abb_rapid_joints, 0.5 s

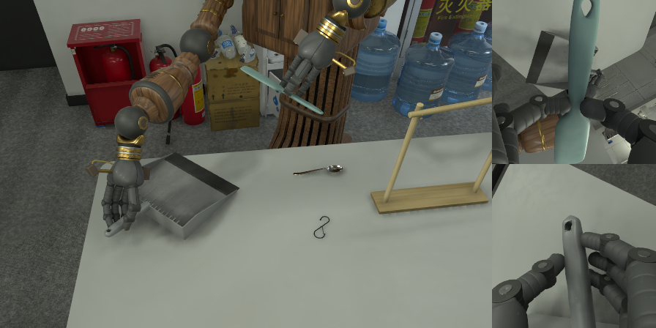R joints 60 -18 29 5 -49 109, 848 59 805, 60 36 -72, 1 -89 -45, 23, tips 0 -18 145, 23 16 146, 0 23 146, -23 16 146. L joints -1 143 140 -78 17 80, 478 252 1045, 56 -24 -79, 80 40 44, 7, tips 0 15 129, 23 -78 145, 0 -10 131, -23 -78 145. Torso joints 629. Camera 1146 684 1584, -56 -46 -69, -63 78 -1
T_ROB_R: MoveAbsJ [60.1,-18.3,29.5,5.5,-48.5,108.8], vmax, fine, tool0;
T_ROB_R: g_MoveTo 22.9;
T_ROB_R: Set_thumb [0.0,-17.8,144.7];
T_ROB_R: Set_index [23.0,15.7,146.1];
T_ROB_R: Set_middle [0.0,22.8,146.0];
T_ROB_R: Set_ring [-23.0,15.9,146.2];
T_ROB_L: MoveAbsJ [-0.9,142.6,139.9,-78.1,16.8,79.8], vmax, fine, tool0;
T_ROB_L: g_MoveTo 7.3;
T_ROB_L: Set_thumb [0.0,14.9,128.8];
T_ROB_L: Set_index [23.0,-78.2,144.7];
T_ROB_L: Set_middle [0.0,-10.1,130.6];
T_ROB_L: Set_ring [-23.0,-78.3,144.9];
Set_torso [628.5];

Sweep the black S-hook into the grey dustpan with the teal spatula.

T_ROB_R: MoveAbsJ [60.4,-18.4,28.9,5.7,-48.4,108.7], vmax, fine, tool0;
T_ROB_R: g_MoveTo 7.5;
T_ROB_R: Set_thumb [0.0,-12.5,142.7];
T_ROB_R: Set_index [23.0,12.2,145.0];
T_ROB_R: Set_middle [0.0,19.0,145.2];
T_ROB_R: Set_ring [-23.0,12.7,145.3];
T_ROB_L: MoveAbsJ [-2.4,141.6,140.0,-70.5,6.5,89.5], vmax, fine, tool0;
T_ROB_L: g_MoveTo 0.0;
T_ROB_L: Set_thumb [0.0,6.0,123.0];
T_ROB_L: Set_index [23.0,-78.7,144.4];
T_ROB_L: Set_middle [0.0,1.4,123.8];
T_ROB_L: Set_ring [-23.0,-77.9,145.1];
